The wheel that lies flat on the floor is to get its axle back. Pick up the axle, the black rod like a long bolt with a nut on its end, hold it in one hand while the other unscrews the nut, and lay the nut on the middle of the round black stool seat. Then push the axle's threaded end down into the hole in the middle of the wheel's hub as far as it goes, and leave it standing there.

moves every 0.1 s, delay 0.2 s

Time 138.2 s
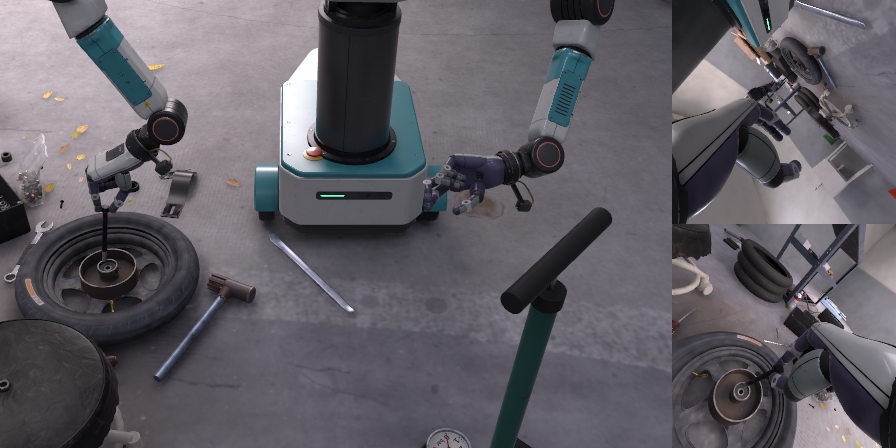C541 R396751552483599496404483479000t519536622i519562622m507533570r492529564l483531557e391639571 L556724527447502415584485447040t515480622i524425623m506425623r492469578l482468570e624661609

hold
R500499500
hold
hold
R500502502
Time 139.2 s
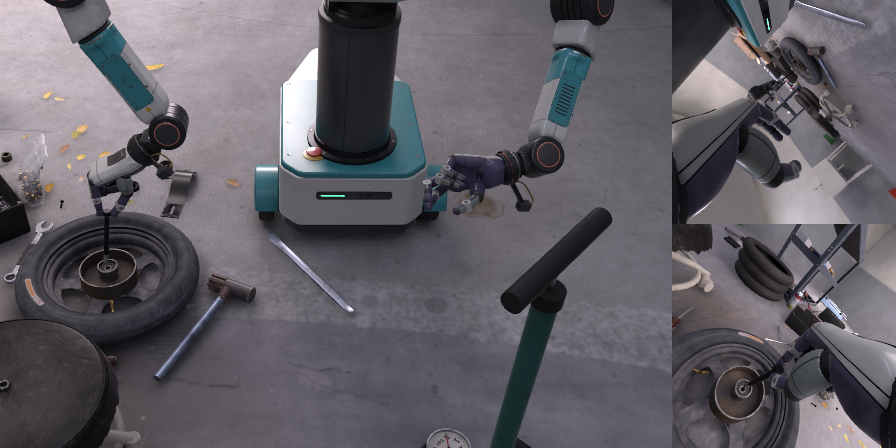C541 R396755553483599496404483479000t519536622i519562622m507533570r492529564l483531557e393641572 L556724527447502415584486447040t515480622i524425623m506425623r492469578l482468570e623661609

R500502500
R500501500
R500501500
hold
hold
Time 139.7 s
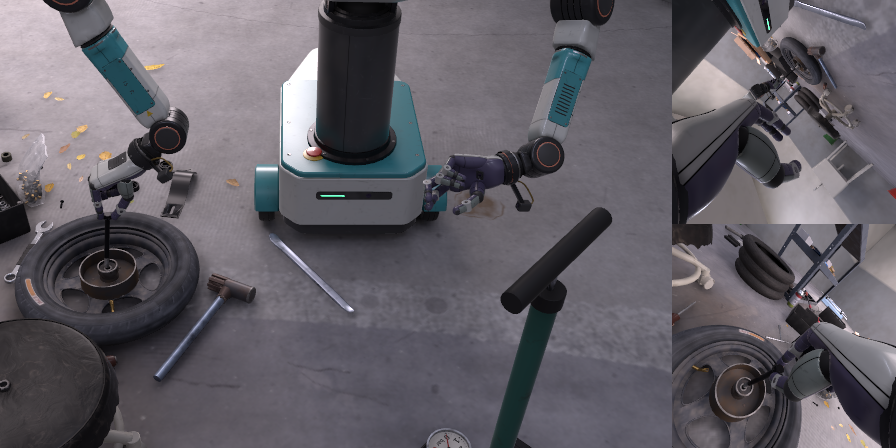C541 R396756553483599496404483479000t519536622i519562622m507533570r492529564l483531557e393642572 L556724527447502415584486447040t515480622i524425623m506425623r492469578l482468570e623661609

hold
hold
R501500500
R501501500
hold
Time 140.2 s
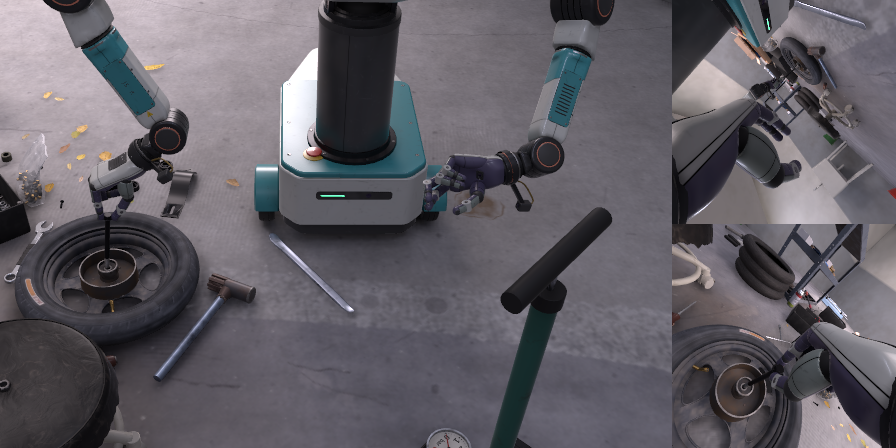C541 R396756553483599496404483479000t519536622i519562622m507533570r492529564l483531557e393643572 L556724527447502415584485447040t515480622i524425623m506425623r492469578l482468570e623661609

R500501500
hold
R501501500
hold
R501501501
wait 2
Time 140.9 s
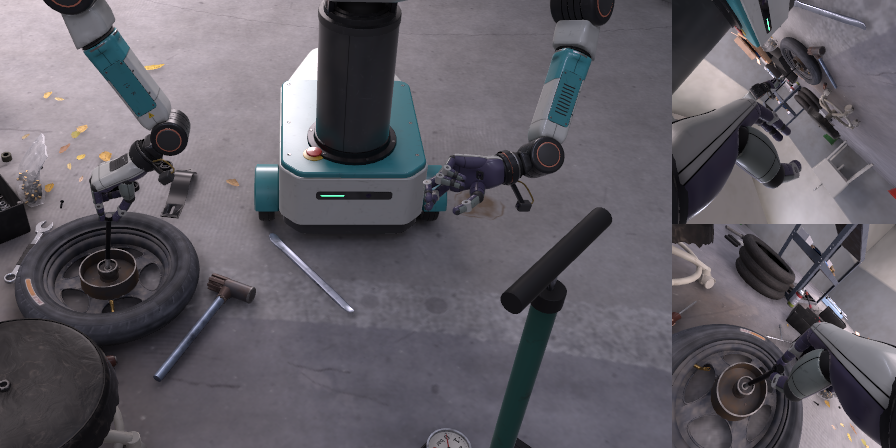C541 R397757553483598496404483479000t519536622i519562622m507533570r492529564l483531557e394643572 L556724527447502415584486447040t515480622i524425623m506425623r492469578l482468570e623661609

R500501500
hold
R499500500
R499499500
R499499500
R499499500
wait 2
R500498500
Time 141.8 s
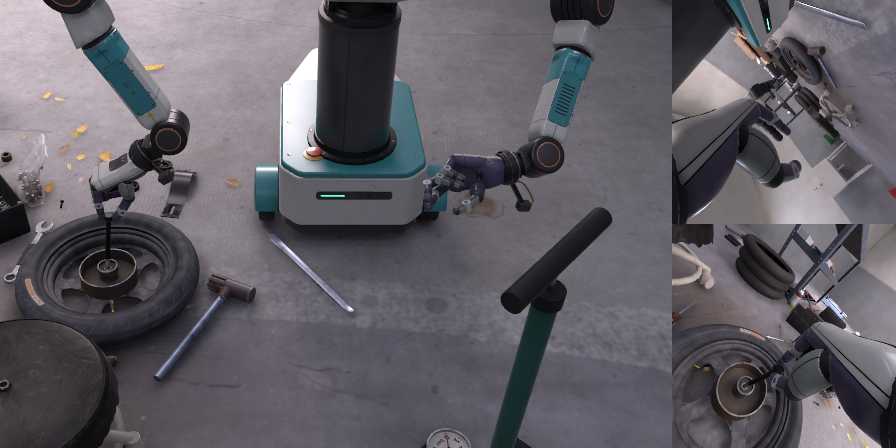C541 R396757553483599496404483479000t519536622i519562622m507533570r492529564l483531557e394643572 L556724527447502415584486447040t515480622i524425623m506425623r492469578l482468570e623661609

R500498499
R500498499
hold
hold
hold
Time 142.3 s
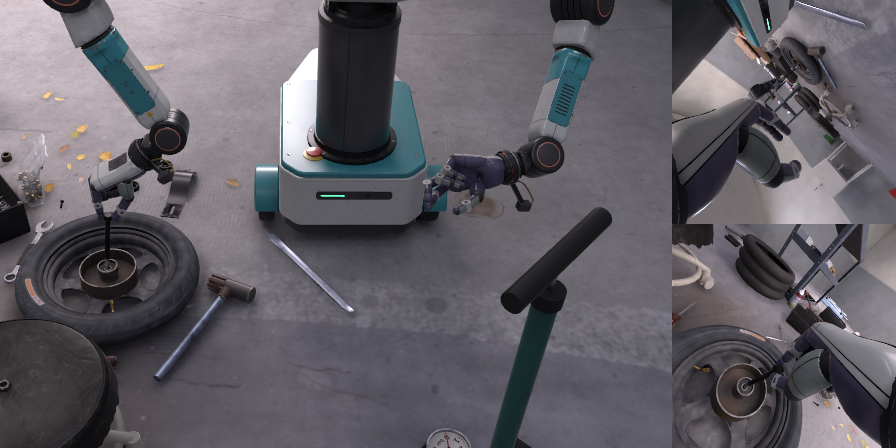C541 R396756553483599496404483479000t519536622i519562622m507533570r492529564l483531557e393642572 L556724527447502415584485447040t515480622i524425623m506425623r492469578l482468570e623661609

hold
hold
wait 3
R500500501
R500501501
R500502501
